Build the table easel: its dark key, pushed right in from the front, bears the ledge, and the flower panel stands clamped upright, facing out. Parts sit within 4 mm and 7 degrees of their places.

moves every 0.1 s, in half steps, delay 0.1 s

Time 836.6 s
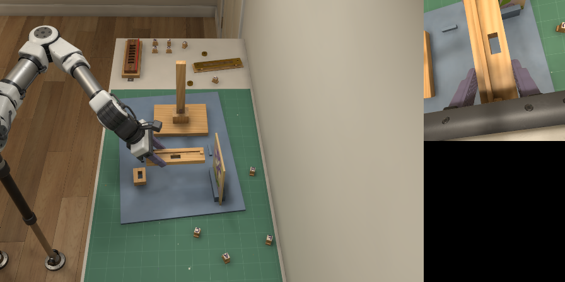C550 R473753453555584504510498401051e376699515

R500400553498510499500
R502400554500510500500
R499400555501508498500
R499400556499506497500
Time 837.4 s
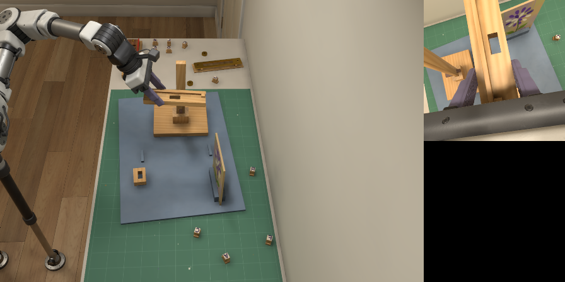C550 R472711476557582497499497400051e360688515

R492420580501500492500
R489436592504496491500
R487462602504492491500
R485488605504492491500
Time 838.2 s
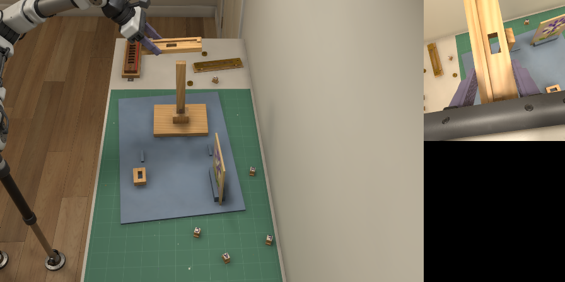C550 R469698509565576503504500400051e350693515

R500500500
hold
R502502496
R513504482
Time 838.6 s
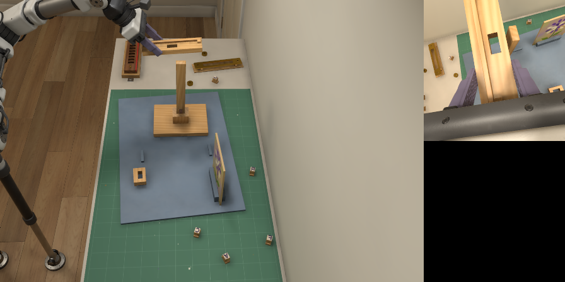C550 R469699509565576503504500400051e350693515

R522504466
R527506460
R525510463
R516514479
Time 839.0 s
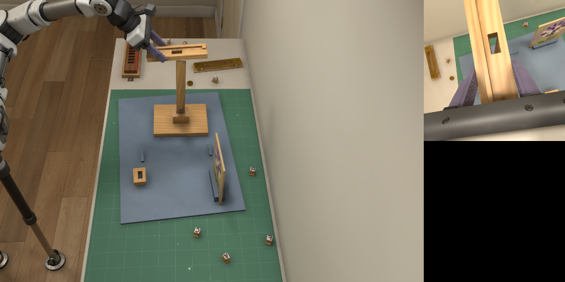C550 R473700502565576503504500400051e353691515

R509516491
R506512496
R511506496499500502500
R513500495499498502500
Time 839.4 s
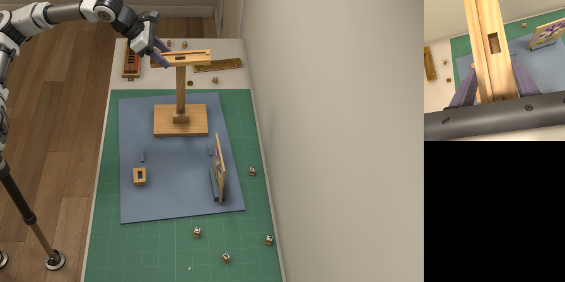C550 R476703500564576503504500400051e356692516

R511500494501498503500
R509500495505500504500
R506500496511500505500
R505500498515498507500
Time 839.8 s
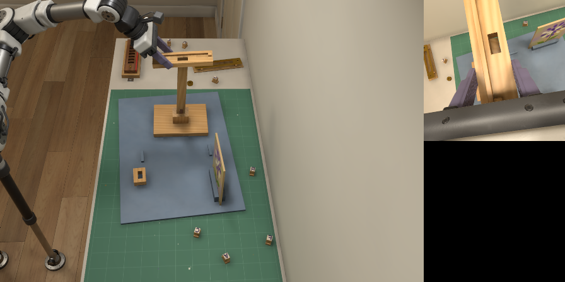C550 R477703500562579507506504400051e359688515

R503502499516498507500
R503502499515498507500
R503504499515498507500
R502506501516500509500
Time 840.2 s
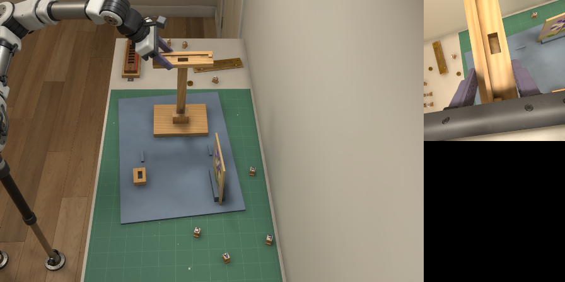C550 R477703500557581517507515401051e361682513

R502506501514500508500
R502504501509500504500
hold
R502502501
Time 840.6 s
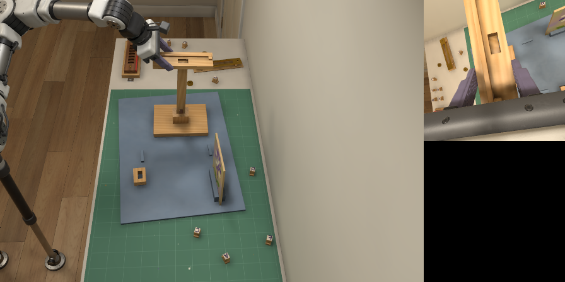C550 R477703500554581522506522403051e362679512

hold
R502504501
R498512505
R494522508
R492534512
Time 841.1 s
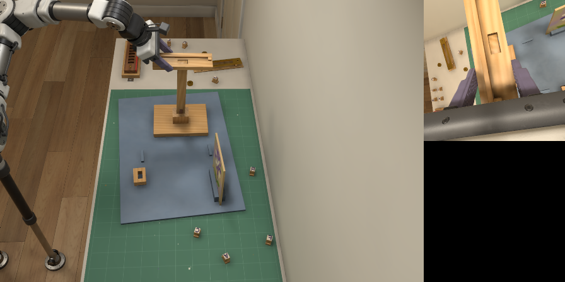C550 R476705500554581522506522403051e362680513

R493544515
R495558515
R497570516
R497576516
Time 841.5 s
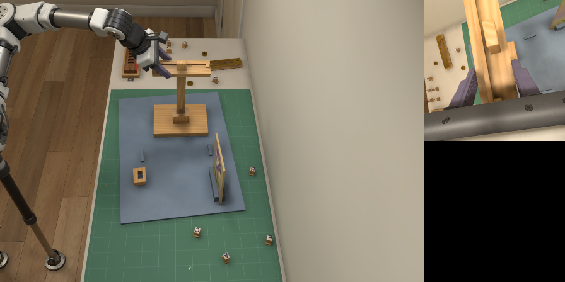C550 R475718504554581522506522403051e359687515

R496578518
R496578518
R497578516
R497576516
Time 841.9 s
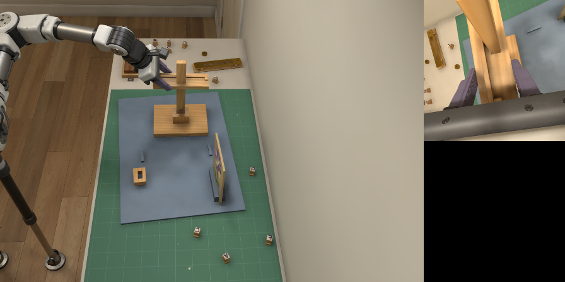C550 R475734507554581522506522403051e356695516

R497576516
R496578518
R497578516
R497576516
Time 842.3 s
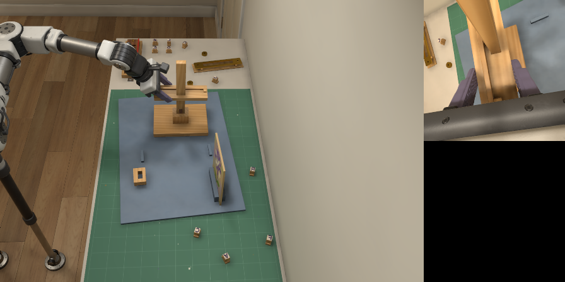C550 R474751511554581522506522403051e355704517

R497572516
R499554513
R499534508
R498522505
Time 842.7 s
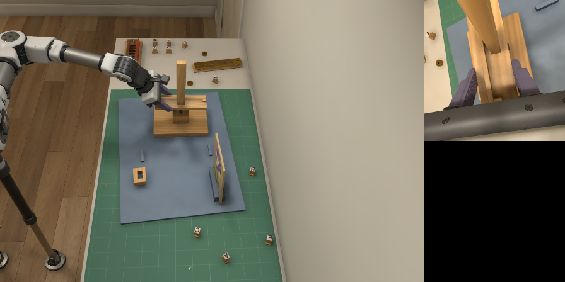C550 R474762514554581522506522403051e354711517

R498518504
hold
R499504502499500502519
hold
